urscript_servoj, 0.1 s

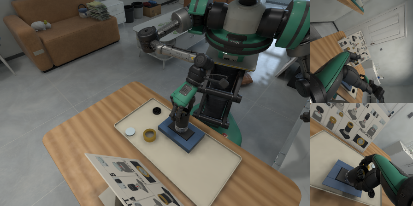R joints 85 36 -78 108 43 -97 88, 545 -101 136, -1 0 -100, 92 -39 -1, 56, tips 14 10 125, 24 82 125, 6 81 125, -9 41 57, -22 40 52. L joints 15 32 24 118 97 -64 70, 496 240 333, 12 -98 17, -95 -6 32, 96, tips 15 12 123, 21 -106 124, 4 -106 125, -13 -107 122, -28 -104 102. Torso joints 204. Base. Camera 991 10 667, -62 -33 -71, -44 90 -3
servoj([1.4843, 0.6351, -1.3600, 1.8872, 0.7460, -1.6971, 1.5442]) # right
rq_move(105) # right
set_thumb([0.014, 0.010, 0.125]) # right
set_index([0.024, 0.082, 0.125]) # right
set_middle([0.006, 0.081, 0.125]) # right
set_ring([-0.009, 0.041, 0.057]) # right
set_little([-0.022, 0.040, 0.052]) # right
servoj([0.2627, 0.5650, 0.4124, 2.0669, 1.6958, -1.1252, 1.2269]) # left
rq_move(0) # left
set_thumb([0.015, 0.012, 0.123]) # left
set_index([0.021, -0.106, 0.124]) # left
set_middle([0.004, -0.106, 0.125]) # left
set_ring([-0.013, -0.107, 0.122]) # left
set_little([-0.028, -0.104, 0.102]) # left
set_torso([0.204])
set_base([0.000, 0.000, 0.0000])

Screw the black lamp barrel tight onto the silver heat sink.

servoj([1.4843, 0.7913, -1.3574, 1.9553, 0.8460, -1.3612, 1.1176]) # right
rq_move(87) # right
set_thumb([0.015, 0.007, 0.125]) # right
set_index([0.024, 0.085, 0.125]) # right
set_middle([0.006, 0.086, 0.125]) # right
set_ring([-0.010, 0.040, 0.062]) # right
set_little([-0.021, 0.039, 0.056]) # right
servoj([0.2629, 0.5647, 0.4128, 2.0650, 1.6968, -1.1258, 1.2251]) # left
set_base([0.000, 0.000, -0.0001])
